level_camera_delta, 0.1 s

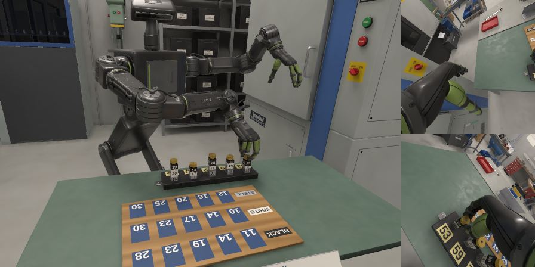R 188 389 842, 0 100 0, 68 0 -73, 16, tips 11 31 124, 24 63 125, 7 61 125, -10 42 56, -22 42 51. L 354 144 1060, 0 100 0, -71 0 70, 96, tips 15 12 123, 21 -106 124, 4 -106 125, -13 -107 122, -28 -104 102. Base. Camera 480, 1 34 94, 100 -3 0

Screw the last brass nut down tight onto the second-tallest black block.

R500500502500501500485t515528488i497484494m499486494r500500500l500500500 L500500500 B500500500
